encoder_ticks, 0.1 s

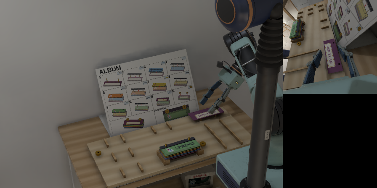R joints 8 72 -32 67 69 88 32, 586 -70 75, -1 70 -71, 100 1 0, 67. Torso joints 410. Base. Camera -927 765 1214, 80 -28 -53, -36 -93 -5
2141,2864,1679,2816,2828,3051,2414,67,410,0,0,2048

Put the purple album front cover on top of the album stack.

2141,2866,1680,2815,2829,3048,2413,67,410,0,0,2048
